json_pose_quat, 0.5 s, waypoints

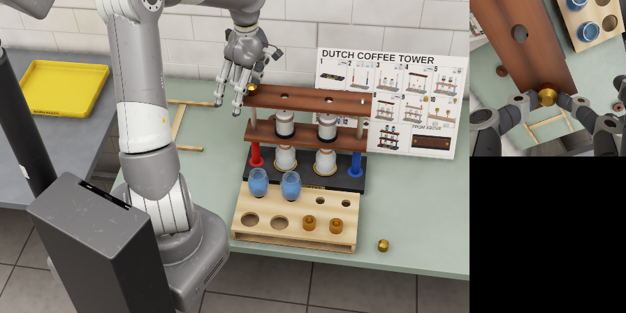R 584 138 324, 0 0 -100, -100 9 0, 21, tips 0 -24 176, 30 95 176, 0 21 178, -30 95 177. Base. Camera -470 -606 1451, 54 42 -74, 55 -83 -7
{"arm": {"position": [0.584, 0.138, 0.324], "rotation": [0.001, -0.675, 0.738, 0.000], "gripper": 0.021, "thumb": [0.000, -0.024, 0.176], "index": [0.030, 0.095, 0.176], "middle": [0.000, 0.021, 0.178], "ring": [-0.030, 0.095, 0.177]}, "base": [0.000, 0.000, 0.000]}

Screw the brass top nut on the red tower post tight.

{"arm": {"position": [0.584, 0.139, 0.324], "rotation": [0.001, -0.672, 0.740, 0.000], "gripper": 0.005, "thumb": [0.000, -0.014, 0.172], "middle": [0.000, 0.006, 0.172], "ring": [-0.030, 0.094, 0.177]}, "base": [0.000, 0.000, -0.001]}
